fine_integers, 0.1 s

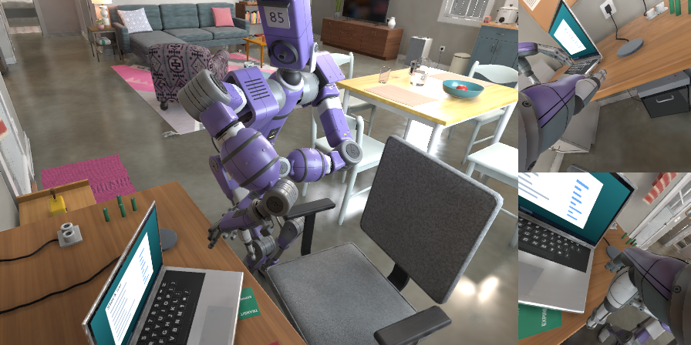R 359 -460 840, -4 -4 -100, -88 -48 6, 96, tips 15 -12 123, 21 104 125, 4 106 126, -13 107 121. L 236 -312 754, -1 -17 -99, -16 97 -16, 30, tips 55 -104 75, 27 -143 97, 4 -154 101, -18 -145 97. Camera 865 -850 1472, -62 59 -52, 68 74 3
35947,-46047,83970,26500,-15760,-272,9600,1485,-1178,12307,2121,10423,12474,379,10636,12562,-1269,10694,12147,23599,-31186,75449,2554,-30975,2600,2980,5525,-10361,7462,2667,-14326,9691,410,-15357,10131,-1789,-14467,9742

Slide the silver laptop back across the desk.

36148,-45592,80168,26521,-16409,-24,9600,1488,-1203,12299,2123,10616,12447,386,10581,12555,-1253,10620,12170,23577,-31188,75436,2549,-30971,2603,2992,5536,-10355,7465,2696,-14338,9732,410,-15353,10236,-1782,-14471,9735
